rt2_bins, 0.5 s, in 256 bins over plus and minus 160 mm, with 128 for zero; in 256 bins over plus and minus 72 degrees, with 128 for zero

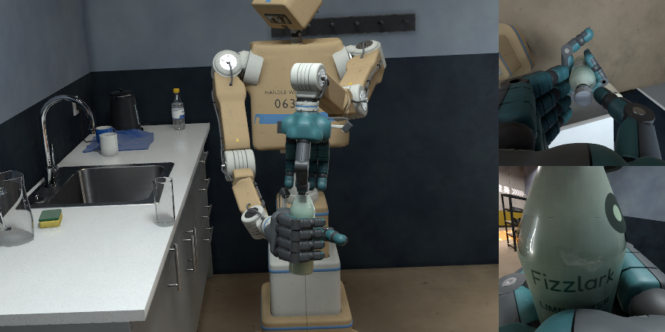R 783 3 122, 81 58 9, 57 -81 14, 11, tips 0 -65 179, 43 -28 143, 14 -28 143, -14 -28 143, -43 -28 143. L 697 -24 253, 16 -7 -98, 97 -17 17, 40, tips 0 35 180, 43 -31 183, 14 -31 183, -14 -31 183, -43 -31 183. Camera 2326 -108 772, -96 -3 -28, -2 100 -5

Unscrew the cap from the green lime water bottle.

0 128 128 128 128 128 128 255 128 128 128 128 128 128 128 128 128 128 128 128 128 128 128 128 128 128 128 128 128 205 128 124 129 128 132 128 128 132 128 128 132 128 128 132 128
